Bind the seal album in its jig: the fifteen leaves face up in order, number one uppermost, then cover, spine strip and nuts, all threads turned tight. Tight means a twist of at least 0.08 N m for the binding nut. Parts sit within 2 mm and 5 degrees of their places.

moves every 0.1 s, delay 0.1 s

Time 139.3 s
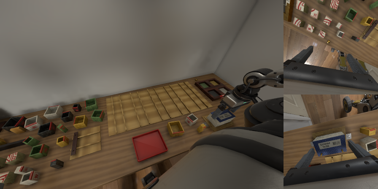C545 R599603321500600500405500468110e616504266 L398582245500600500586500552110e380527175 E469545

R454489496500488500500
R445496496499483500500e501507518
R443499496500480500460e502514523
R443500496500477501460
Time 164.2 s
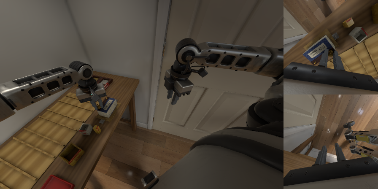C545 R532582326500600500531500405027e602531308 L443602331500600500405500470017e412536267 E469545

L499501501500533500500
L499501501500513500500
hold
hold
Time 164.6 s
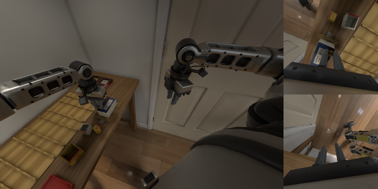C545 R532582326500600500531500405027e602531308 L443602331500600500401500510017e412536267 E469545

L500500500500500500500
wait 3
L500501500500475500510
L500501501500451501507
L500501501500441501500e501500500
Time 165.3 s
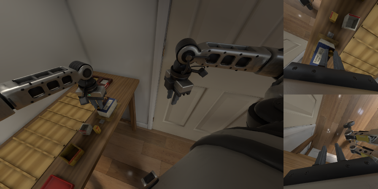C545 R532582326500600500531500405027e602531308 L443602331500600500400500497017e412536267 E469545

L501501500500440500500
L500500499500439500500
L500500500500439500500e501500501
L500500500500439500500
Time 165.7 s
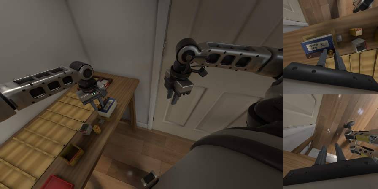C545 R532582326500600500531500405027e602531308 L443602331500600500438500421024e412537267 E469545

L500500500500439500500
L500501500500439500500
L500500500500439500500e499499499
L500500500500439500500
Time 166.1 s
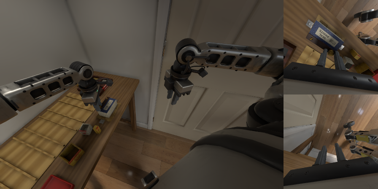C545 R532582326500600500531500405027e602531308 L443602331500600500523500403024e412538267 E469545

L499499500500439500500
L500500500500439500500
L500500500500439500500e500500500
L501500500500439500500
